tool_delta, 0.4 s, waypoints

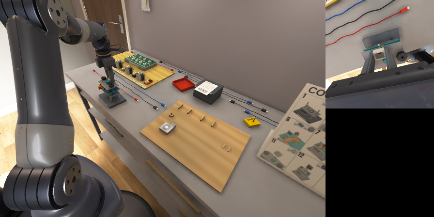R -272 399 680, 0 100 0, 65 0 -76, 27. Base. Camera 522, 0 67 74, 100 0 0

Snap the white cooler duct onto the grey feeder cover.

R500500508500500499473 B500500500
